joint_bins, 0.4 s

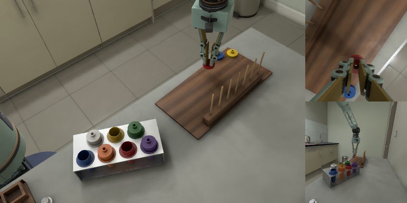R joints 30 54 82 1 43 -51, 825 -463 908, 3 -1 -100, -34 94 -2, 13. Torso joints 173. Base. Camera 174 -884 1633, 39 48 -79, 70 -71 -9

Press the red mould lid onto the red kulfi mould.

140 104 168 128 112 116 13 128 128 128 128
